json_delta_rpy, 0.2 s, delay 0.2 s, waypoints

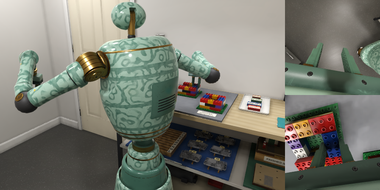R 80 -627 81, 0 1 -100, -97 -24 0, 30. L 519 357 167, 26 0 -97, -65 -74 -17, 45. Base. Camera -722 719 571, 67 -66 -35, -70 -71 -1

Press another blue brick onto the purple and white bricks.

{"right": {"position": {"x": 0.7, "y": 0.4, "z": -16.9}, "rotation": {"roll": -0.4, "pitch": -0.3, "yaw": 0.5}, "grip": 0.01}, "left": {"position": {"x": 0.5, "y": -0.1, "z": -0.3}}}
